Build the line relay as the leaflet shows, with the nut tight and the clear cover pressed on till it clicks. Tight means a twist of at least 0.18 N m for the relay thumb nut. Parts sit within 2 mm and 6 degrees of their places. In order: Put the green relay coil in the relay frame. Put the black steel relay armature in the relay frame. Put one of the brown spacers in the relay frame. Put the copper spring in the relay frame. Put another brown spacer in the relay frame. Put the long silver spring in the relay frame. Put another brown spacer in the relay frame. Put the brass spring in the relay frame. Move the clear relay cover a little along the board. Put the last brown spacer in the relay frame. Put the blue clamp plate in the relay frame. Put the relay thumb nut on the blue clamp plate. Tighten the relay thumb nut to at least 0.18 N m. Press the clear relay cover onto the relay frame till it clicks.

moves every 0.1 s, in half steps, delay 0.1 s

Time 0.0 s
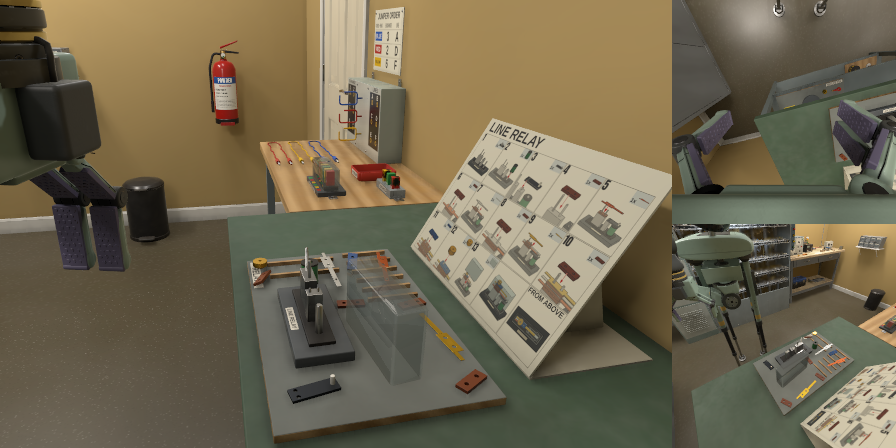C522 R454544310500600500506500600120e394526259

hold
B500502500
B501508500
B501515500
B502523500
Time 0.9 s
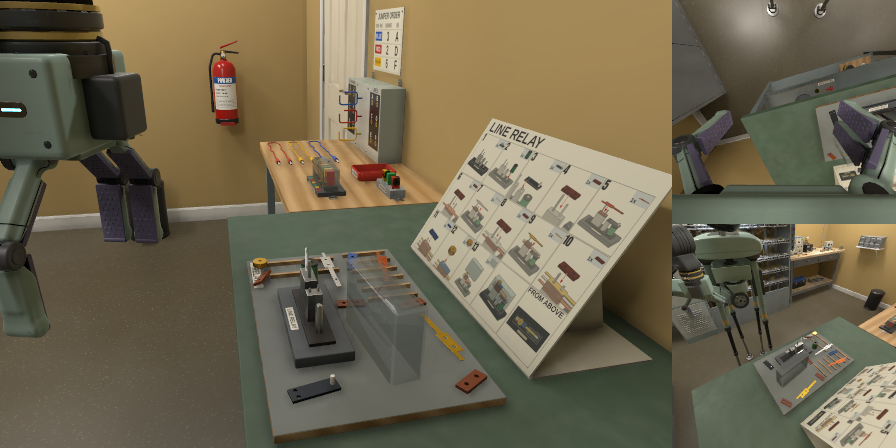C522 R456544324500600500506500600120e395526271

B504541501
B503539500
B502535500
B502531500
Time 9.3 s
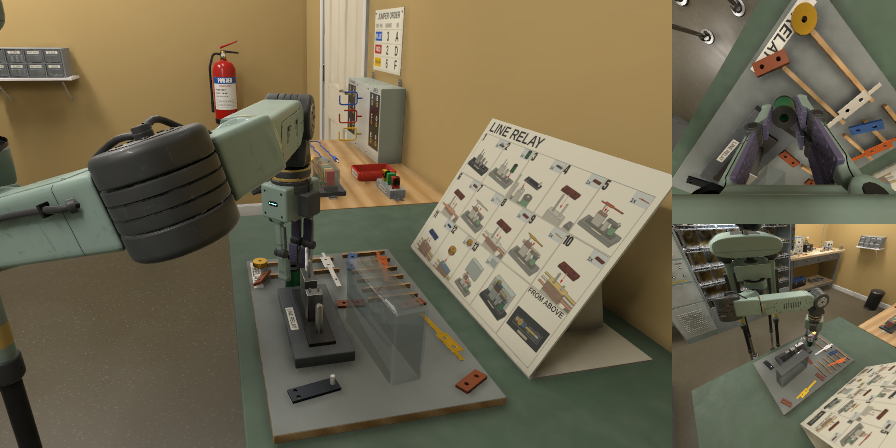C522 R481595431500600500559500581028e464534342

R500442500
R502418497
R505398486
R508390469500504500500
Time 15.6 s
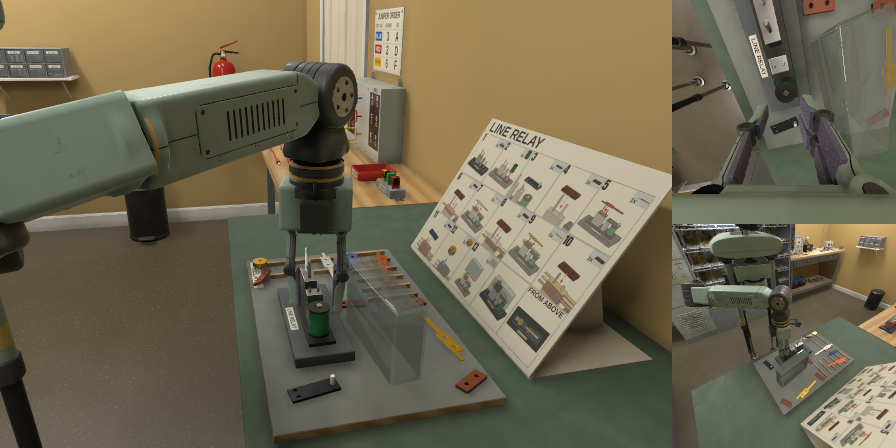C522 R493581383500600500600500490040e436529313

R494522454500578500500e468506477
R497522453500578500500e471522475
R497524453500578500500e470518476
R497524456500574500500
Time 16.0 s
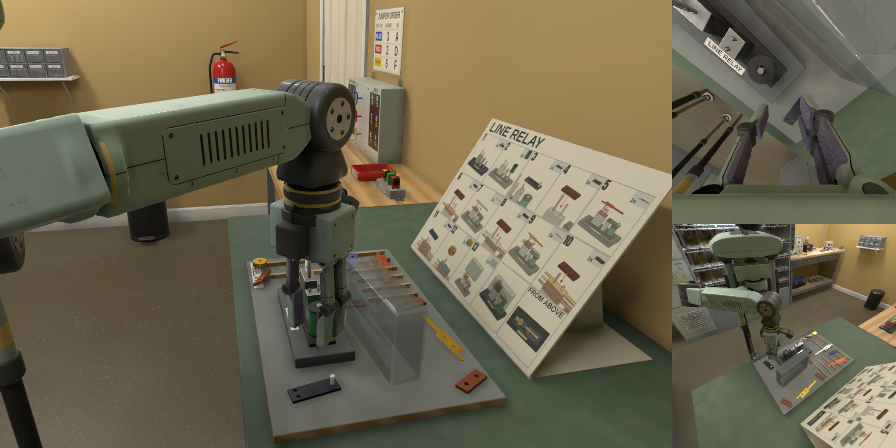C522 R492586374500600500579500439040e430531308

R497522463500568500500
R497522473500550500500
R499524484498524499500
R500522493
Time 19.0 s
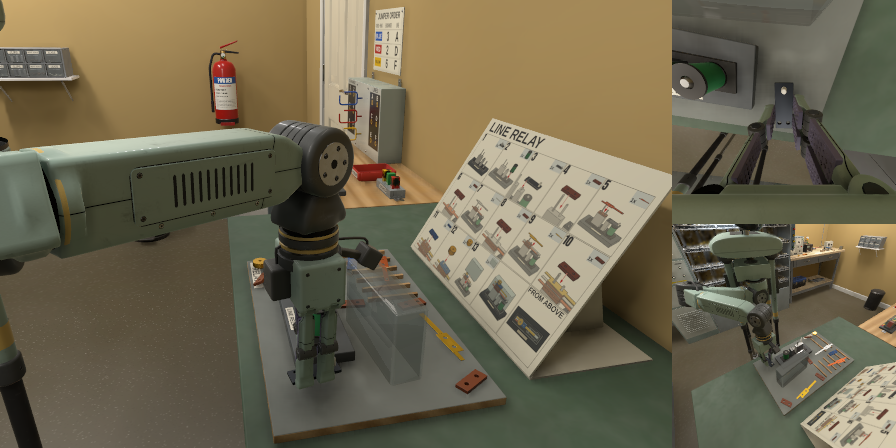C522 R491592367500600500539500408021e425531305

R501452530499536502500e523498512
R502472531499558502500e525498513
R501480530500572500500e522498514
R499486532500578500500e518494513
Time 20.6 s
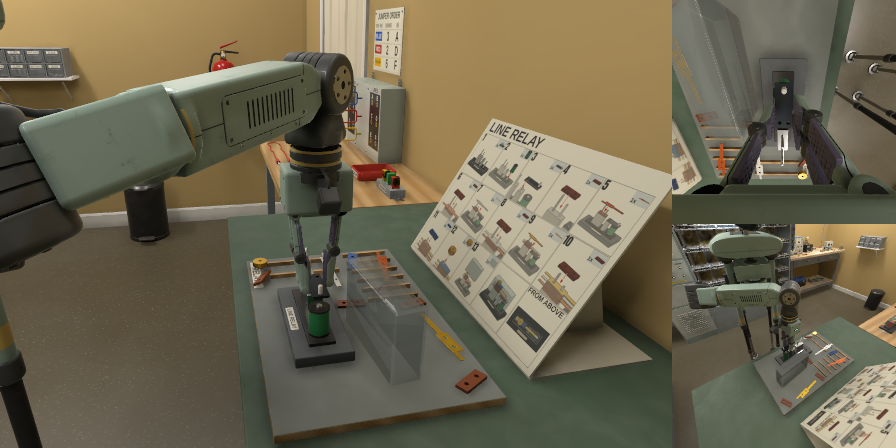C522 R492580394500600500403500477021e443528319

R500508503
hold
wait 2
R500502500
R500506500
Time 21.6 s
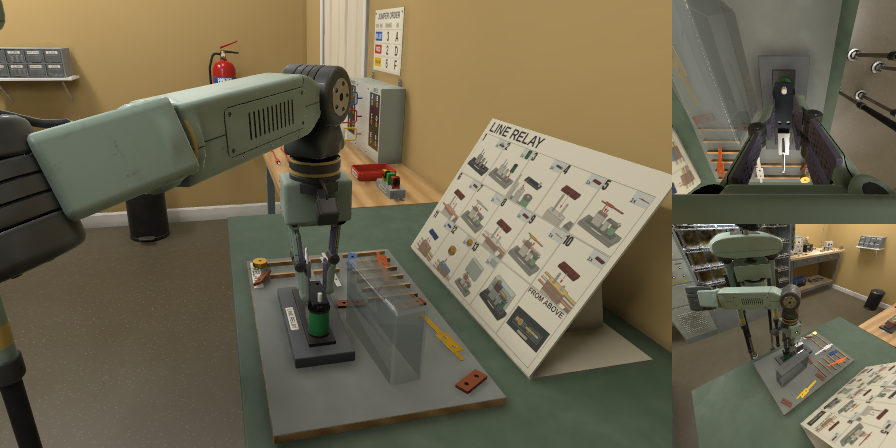C522 R492583394500600501403500478021e443530318

R500500500500500500500
hold
hold
hold
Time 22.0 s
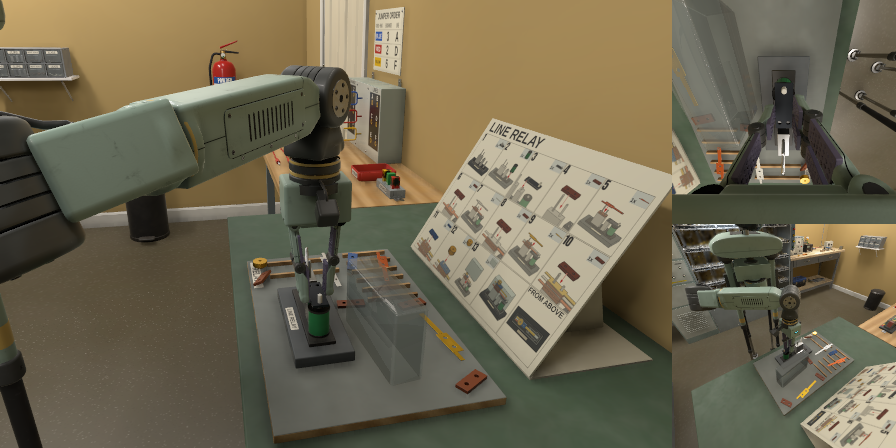C522 R492583394500600500403500478021e443530318

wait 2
R500498500
R500496500
R500492500
R500492500
R501492498
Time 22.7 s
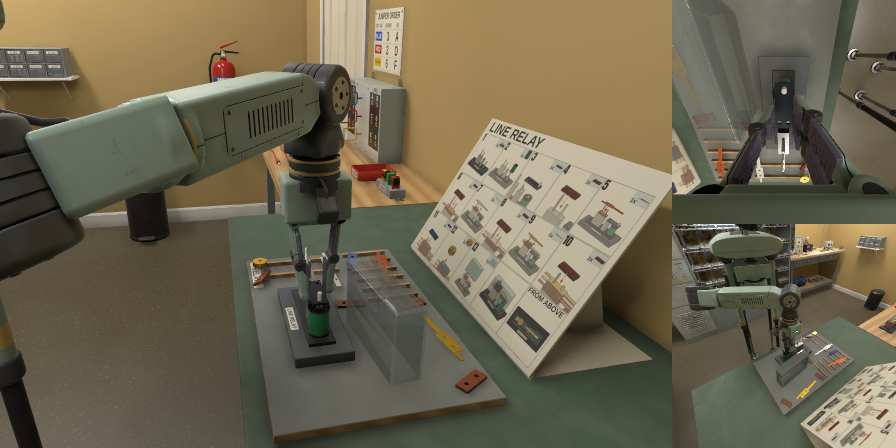C522 R492582394500600501403500478021e443529318

hold
R500498500
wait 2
R500502500
R500506500499500502500
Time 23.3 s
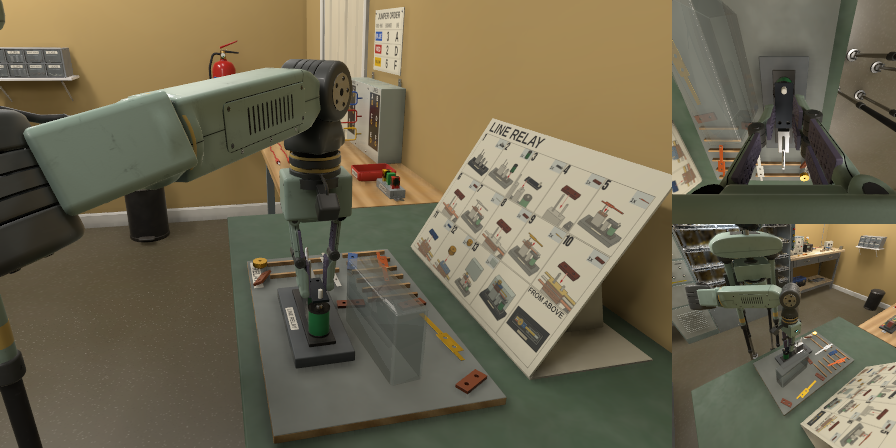C522 R492581394500600501403500478021e443529318

R500508500
R500508500
R499508502
R500506500
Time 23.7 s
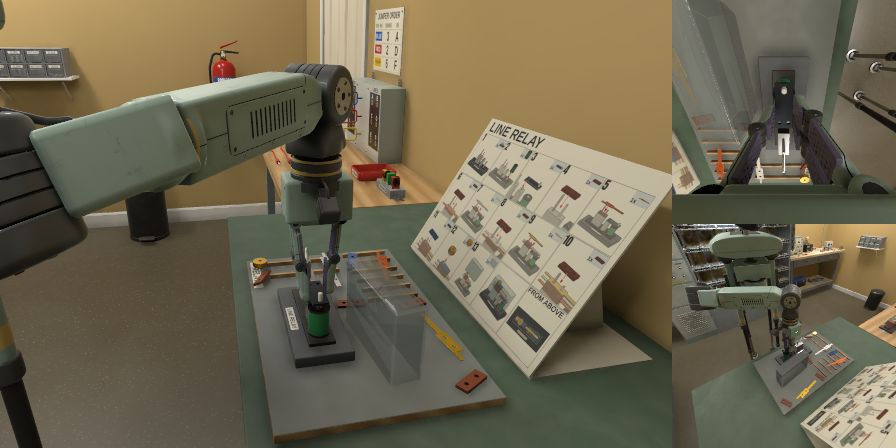C522 R492582394500600500403500478021e443529318

R500506500
R500500500
hold
hold
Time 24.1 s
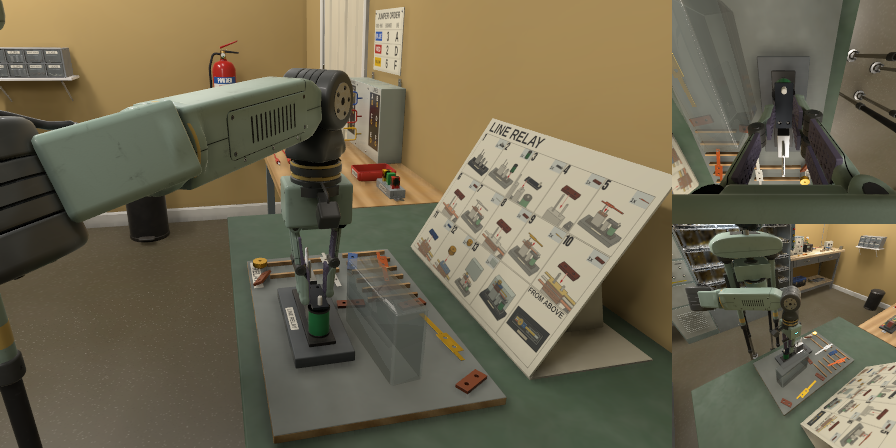C522 R492583394500600500403500478021e443529318

hold
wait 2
R500494500
R500490500
R500490500
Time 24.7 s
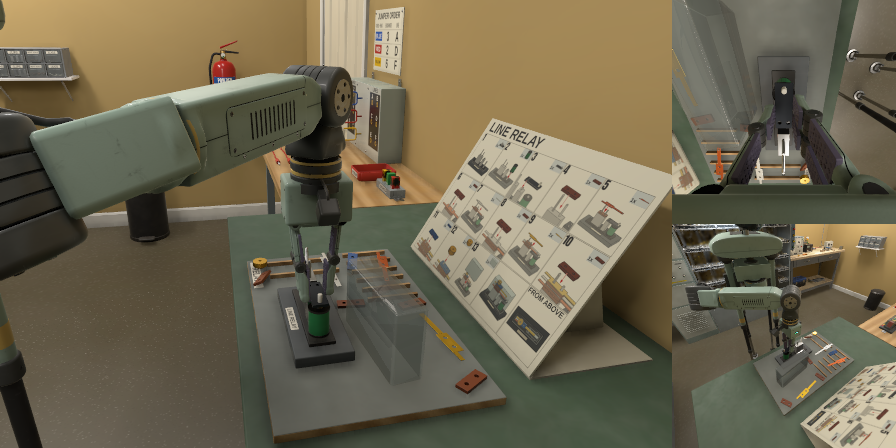C522 R492582394500600500403500478021e443529318

R500494500
R500496500
hold
hold
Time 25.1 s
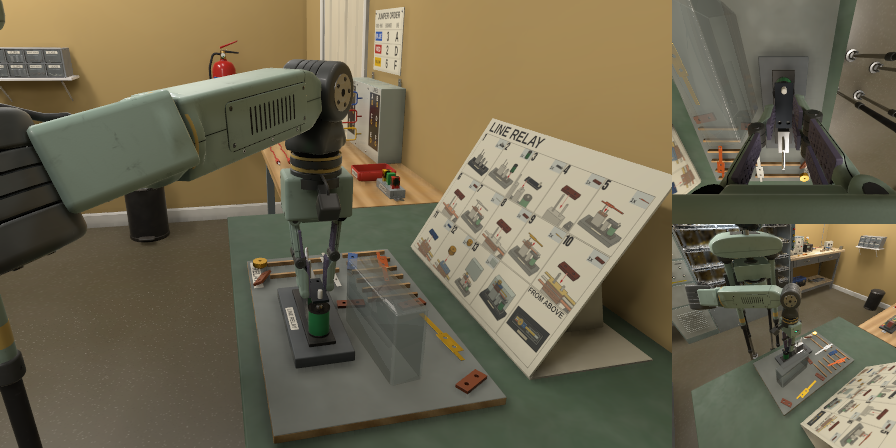C522 R492581394500600500403500478021e443529319

hold
R500502500
R500504500501500498500
R499508502
R500508500
R500506500
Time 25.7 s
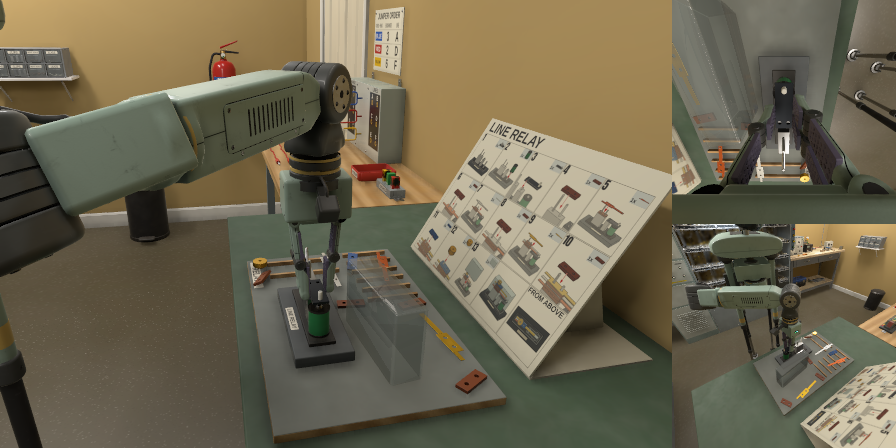C522 R492582394500600500403500478021e443529318

R500506500
R500506500
hold
R500500500
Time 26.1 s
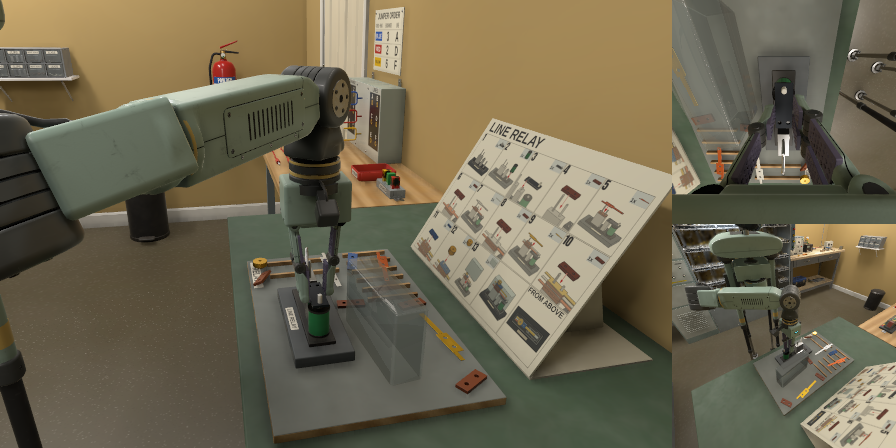C522 R492583394500600501403501478021e443529318

hold
hold
hold
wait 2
R500494500
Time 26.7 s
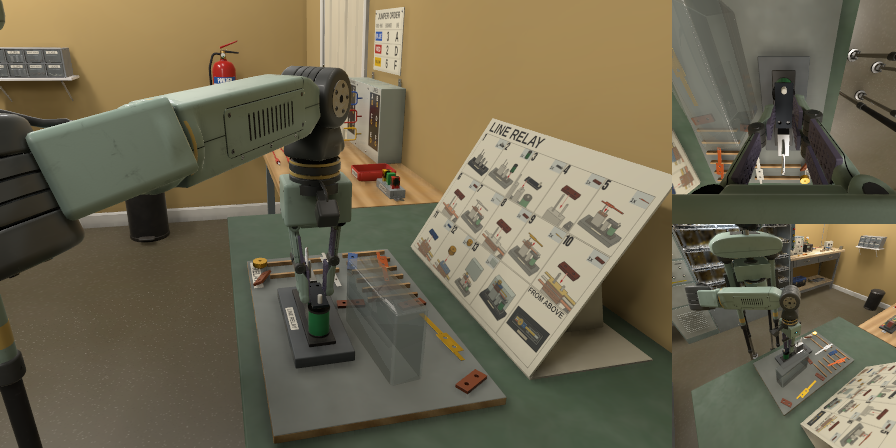C522 R492583394500600500403500478021e443529318

R499490502
R500490500
R500492500
hold
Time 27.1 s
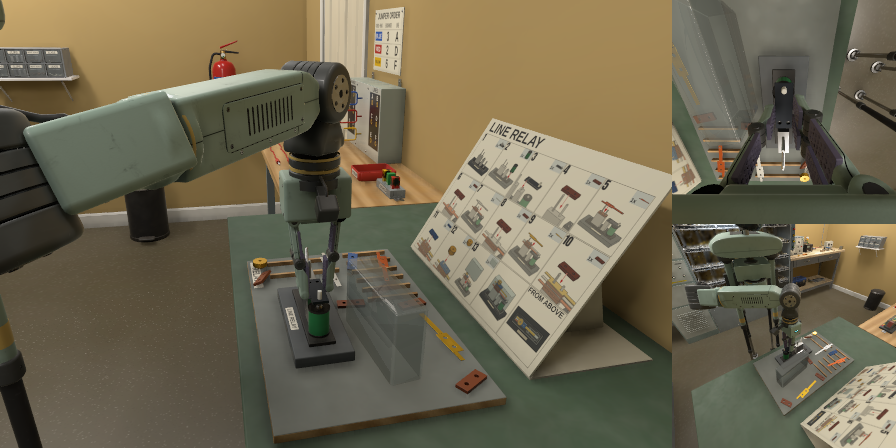C522 R492581394500600501403500478021e443529318

hold
hold
R500502500
R500506500500498500500
R500508500
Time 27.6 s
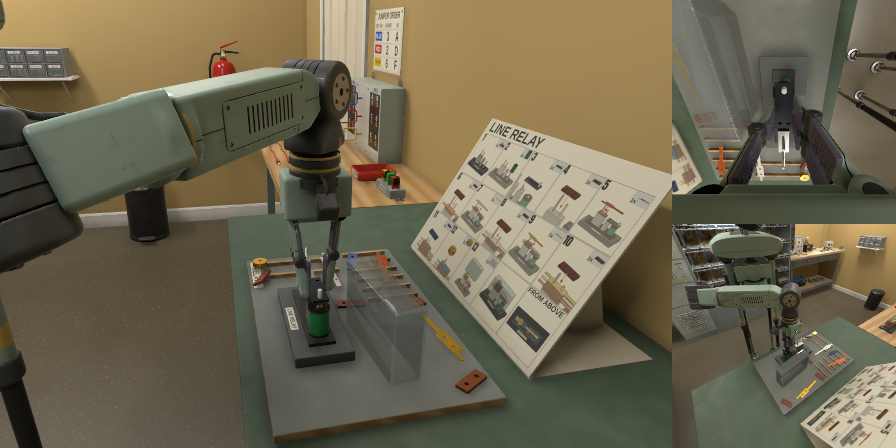C522 R492581394500600501403500478021e443528318

R500508500
R500506500
R500506500
R500506500
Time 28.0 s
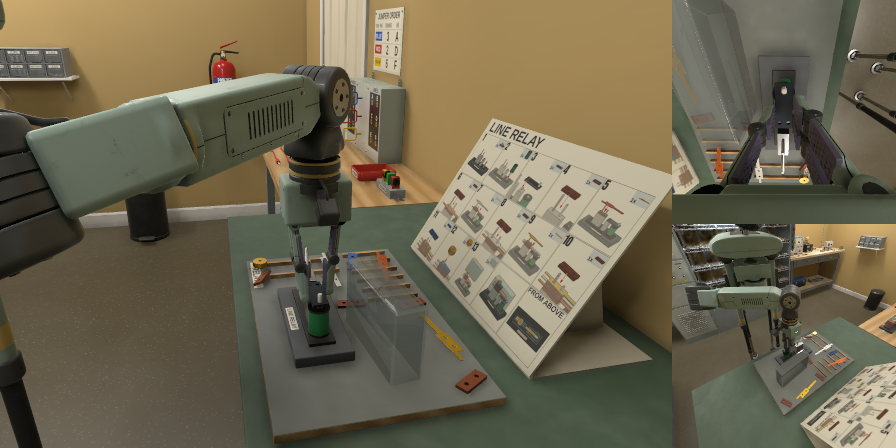C522 R492583394500600500403500477021e443529318

hold
R500500500
hold
hold
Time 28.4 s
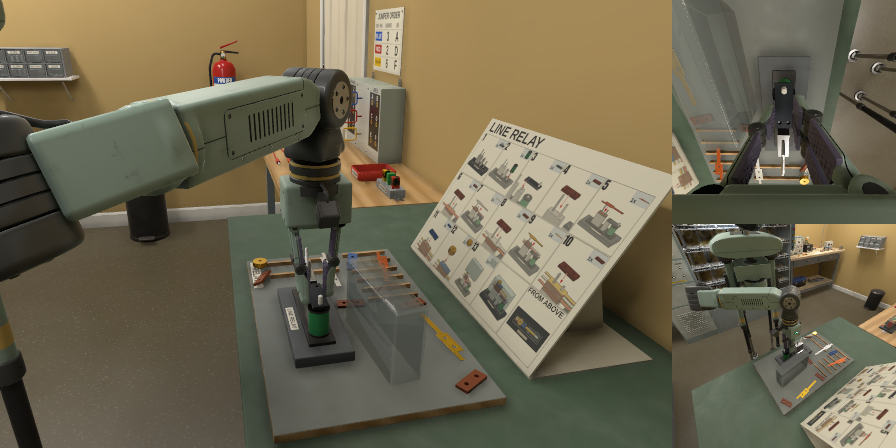C522 R492583394500600500403500477021e443529318

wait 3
R500494500
R500490500
R500488500
R500492500
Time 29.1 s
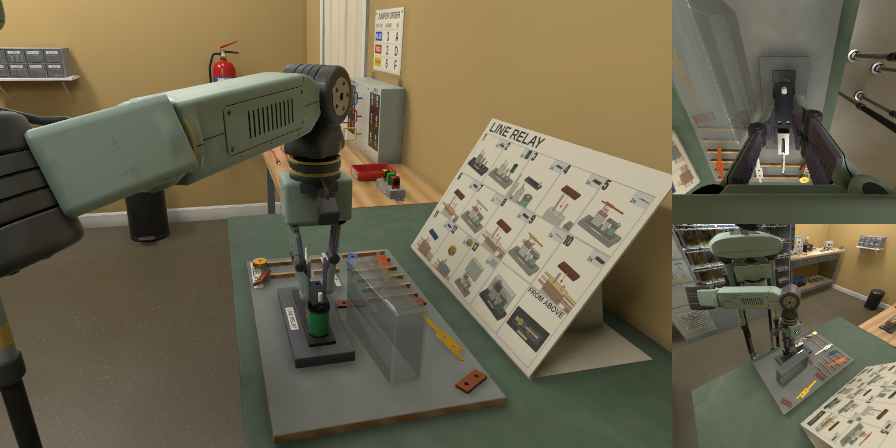C522 R492582394500600501403500477021e443529318

hold
hold
hold
R500502500
R500504503
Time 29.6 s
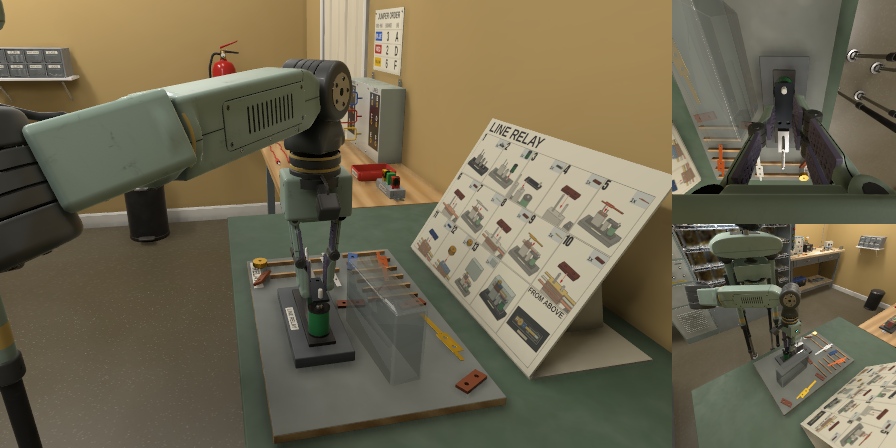C522 R492581394500600501403500477021e443528318

R500508503
R500508500
R500506500
R500506500
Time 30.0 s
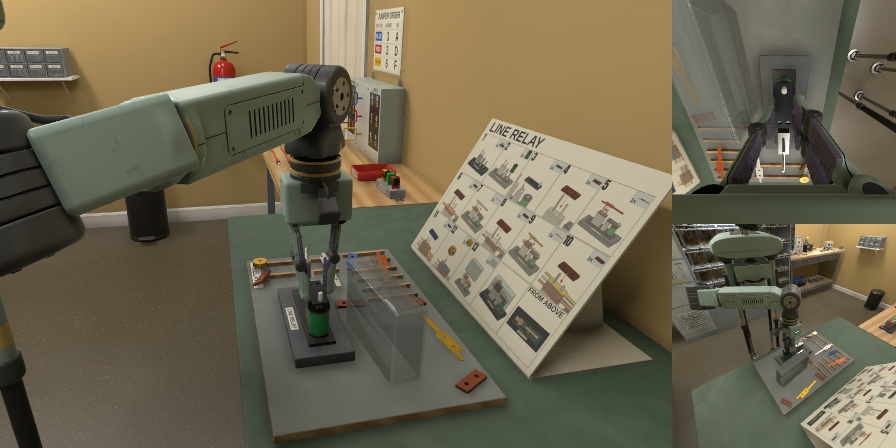C522 R492582394500600500403500477021e443529318

R500506500
R500508500
R499498502
hold
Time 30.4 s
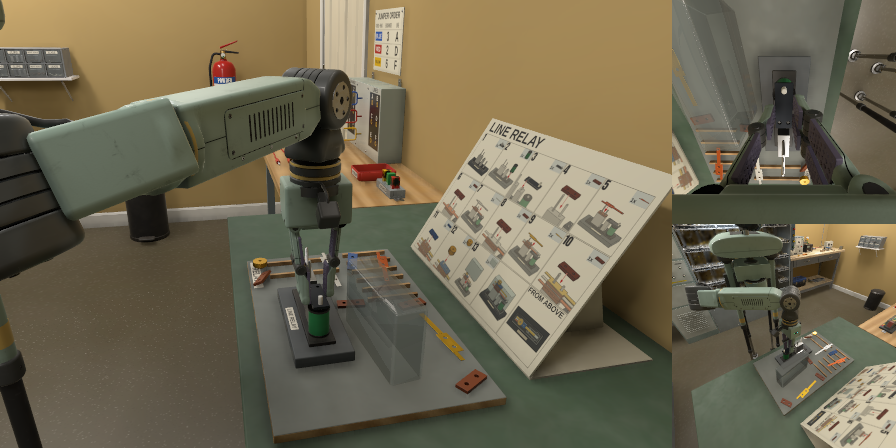C522 R492583394500600500403500477021e443529318

hold
R502500501
hold
hold
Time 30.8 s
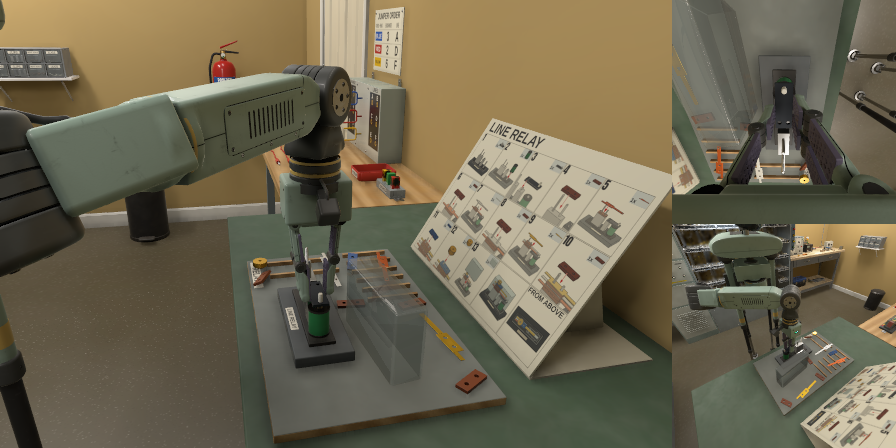C522 R492582394500600501403500477021e443529318

R500500500
R500498500
hold
R501500498
R501504498
R500506500
R500506500
R500506500
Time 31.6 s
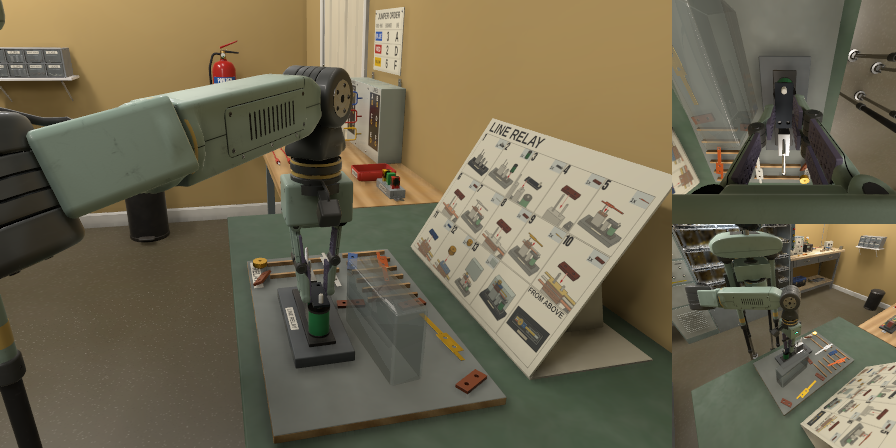C522 R492583394500600501403500477021e443529318

R500504500
R500504500
hold
hold
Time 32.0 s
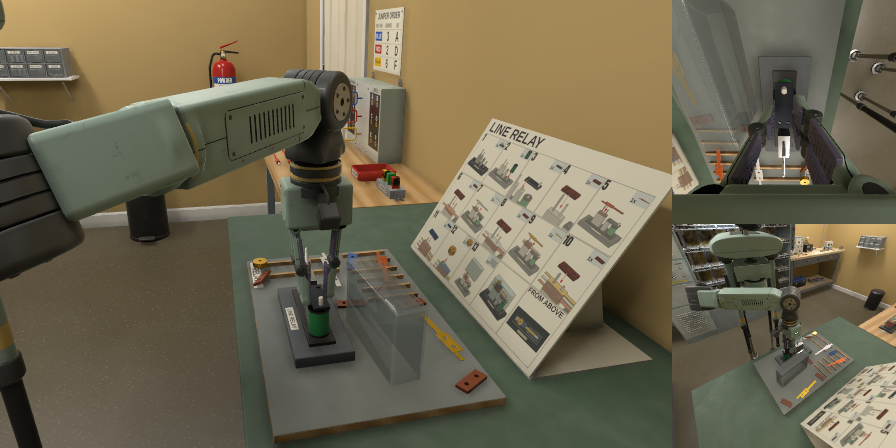C522 R492584394500600501403500477021e443530318

hold
R500500500502500501510
R500500500502500501507
R500500500500500500500
hold
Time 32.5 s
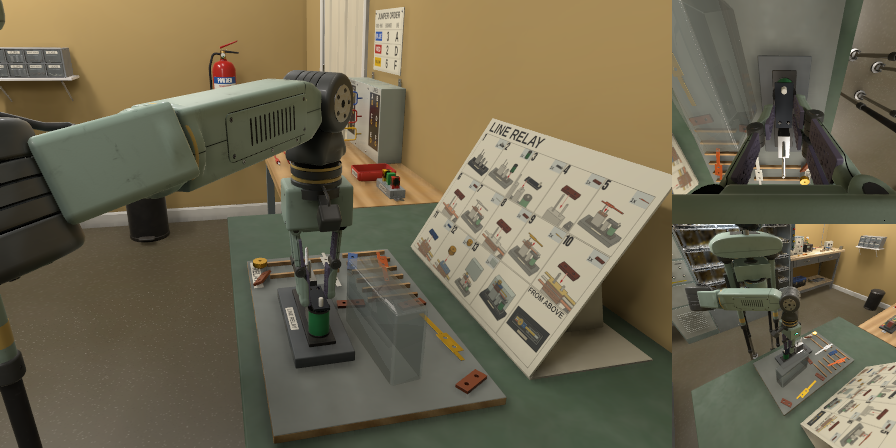C522 R492584394500600501403500477029e443530318

R500492500
R500480500
R508458496
R523432489
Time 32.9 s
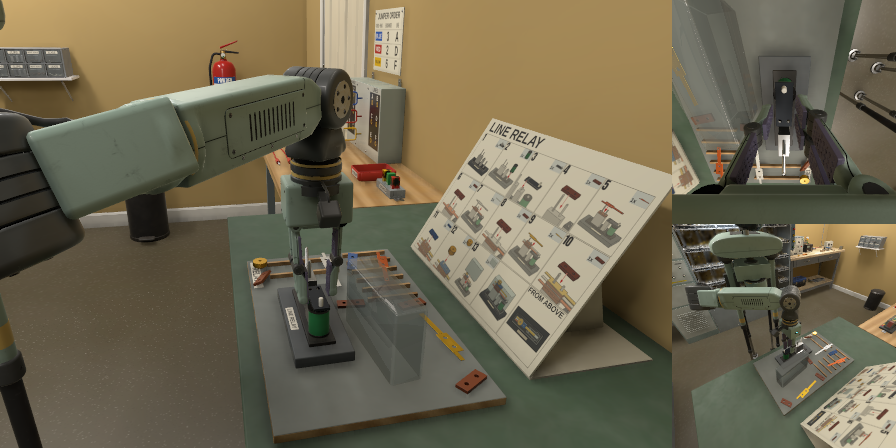C522 R492582394500600501403500477028e443529318

R532430486500488500508
R531458485500464500500
R534482483500442500500
R541494480500428500500
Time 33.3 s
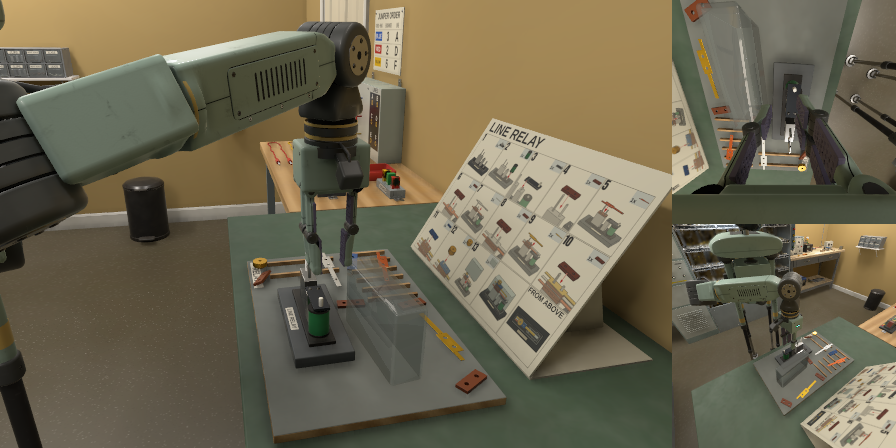C522 R498570391500600501408500462037e444527321

R549498476498422499500
R557502472498420499500e531536512
R564504470498420499500e527526514
R565506468500420500500e517502517
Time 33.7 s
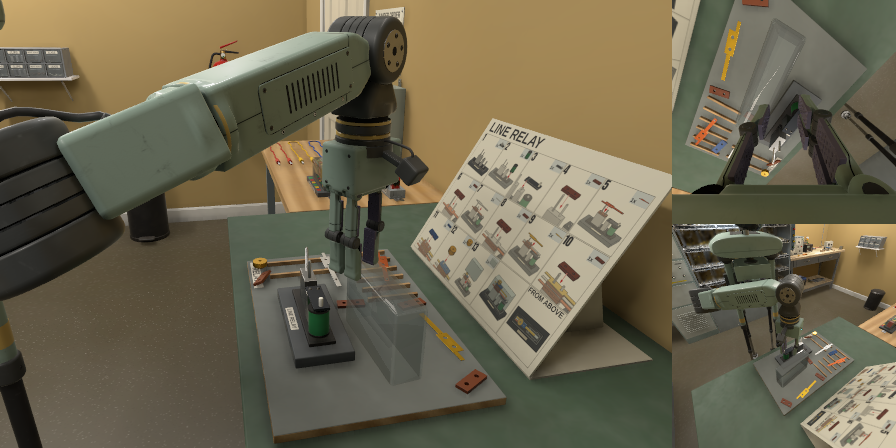C522 R507569387499600501436500423036e449532322

R565504468498420499500e516498519
R564502470500420497500
R564504470500420497500
R558506470498420499500e521504522
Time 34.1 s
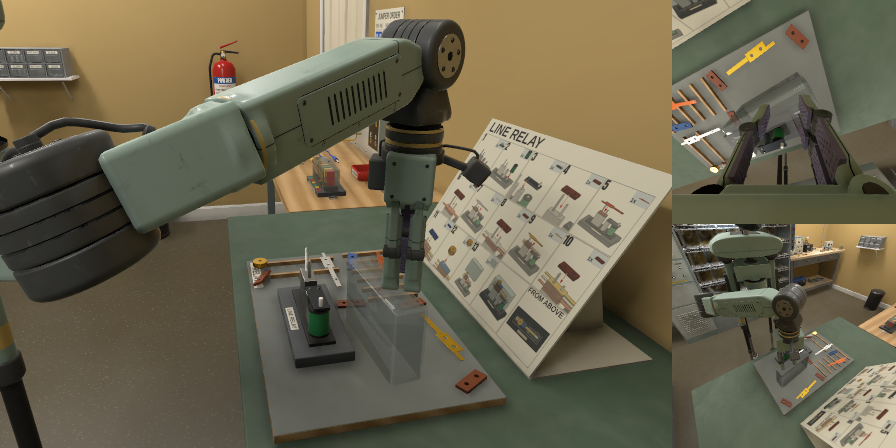C522 R521570380499600500488500401036e453534326

R553508474498418499500e514492522
R545510478500420497500e512494518
R542526479500430497500
R548546475498444499500
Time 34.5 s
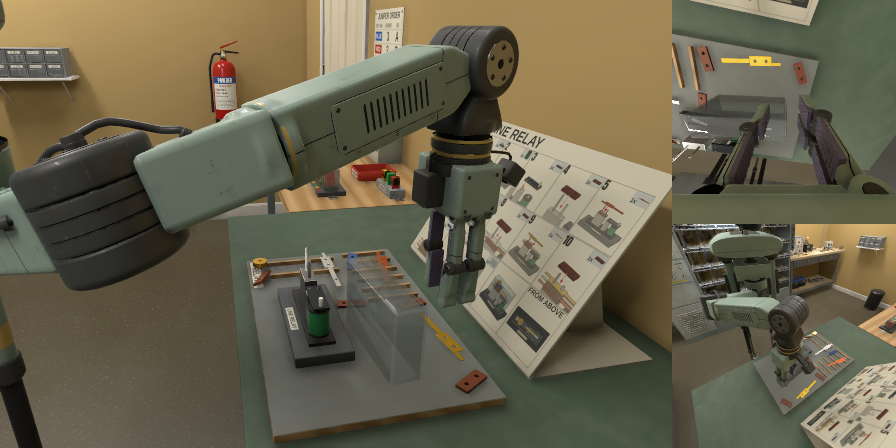C522 R532572375499600500544500410036e457534331

R545570478500464500500
R532588486500484500500
R515582493
R506558499
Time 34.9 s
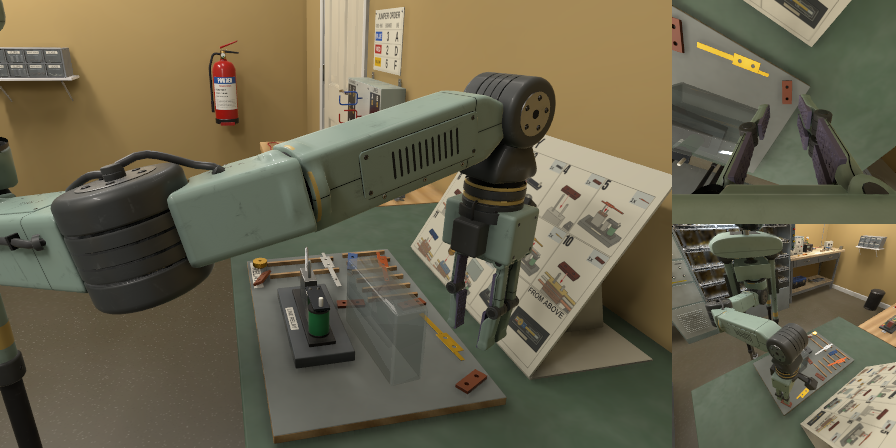C522 R540585371499600500567500426036e461541333

R500530500500500497500
R500514500
hold
R500502500
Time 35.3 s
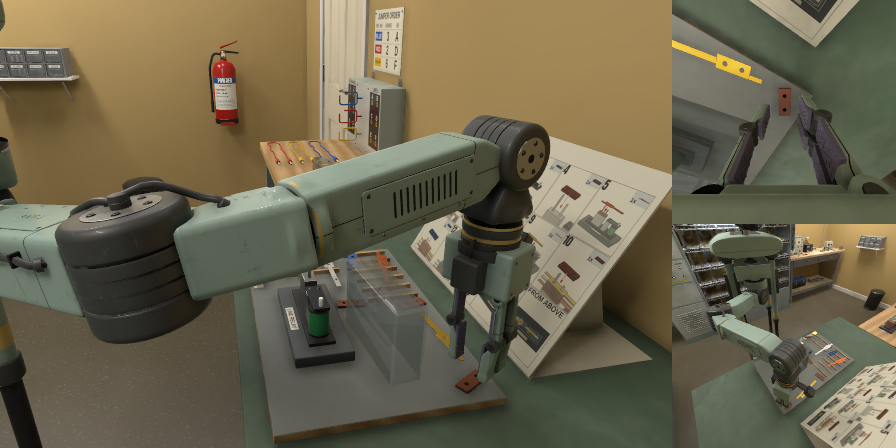C522 R541593370500600499567499426036e461545331

hold
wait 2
R502508501500500500492
R502518501
R502524501500498500500
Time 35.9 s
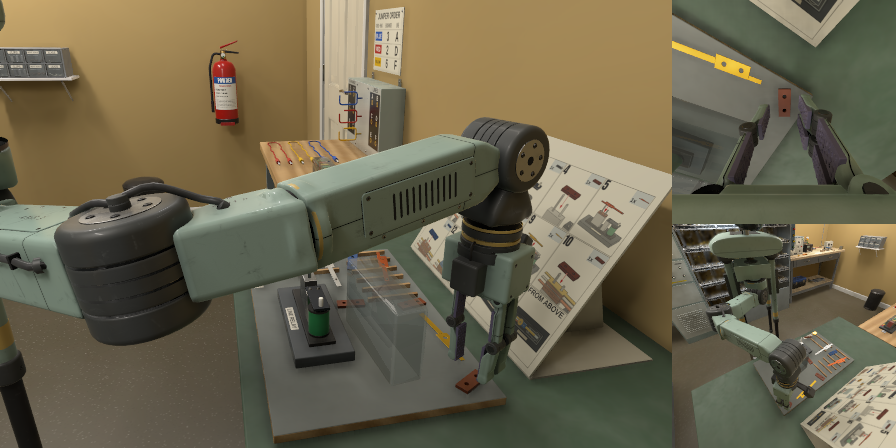C522 R541594371500600499567499426036e461546331

R502524501
R500520500
R500516500500500500483
R501510498
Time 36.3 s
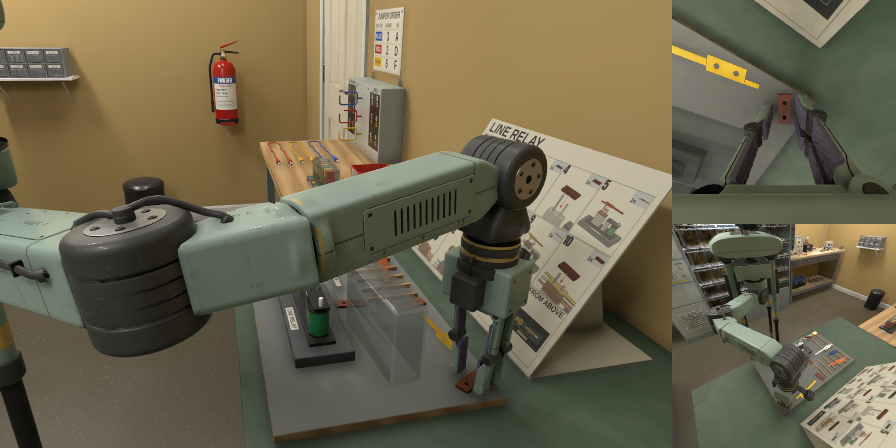C522 R541599371500600499568500427028e461548331

hold
R500500500
hold
hold
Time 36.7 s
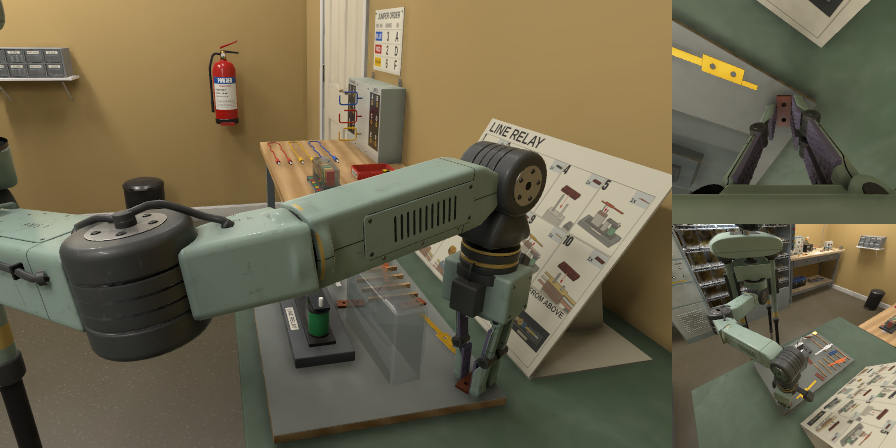C522 R541600371500600499568500427018e461549331

R500500500500500500490
hold
hold
hold
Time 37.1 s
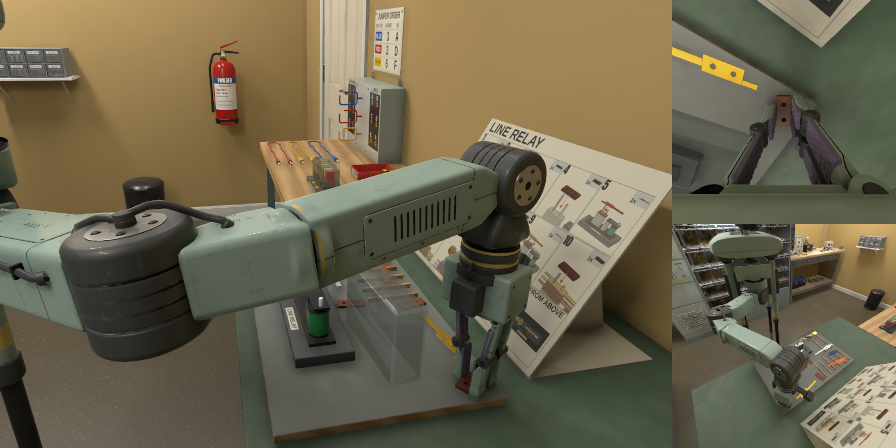C522 R541600371500600499568499427018e461549331

R500498500
R500488500
R500474500
R500448500
